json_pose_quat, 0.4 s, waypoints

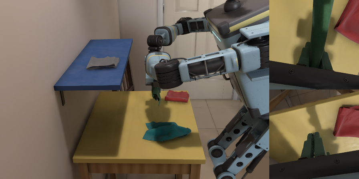R 444 -228 105, 5 29 -96, -100 1 -5, 4. L 432 -75 70, 4 -19 -98, -100 -1 -4, 18. Base. Camera 435 1187 715, 8 -90 -44, -100 -6 -5
{"right": {"position": [0.444, -0.228, 0.105], "rotation": [0.120, -0.700, 0.699, 0.085], "gripper": 0.004}, "left": {"position": [0.432, -0.075, 0.070], "rotation": [0.053, 0.706, -0.702, 0.079], "gripper": 0.018}, "base": [0.000, 0.000, 0.000]}

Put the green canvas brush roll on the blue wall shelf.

{"right": {"position": [0.449, -0.222, 0.253], "rotation": [0.146, -0.703, 0.693, 0.071]}, "left": {"position": [0.438, -0.070, 0.221], "rotation": [0.027, 0.703, -0.704, 0.093], "gripper": 0.015}}
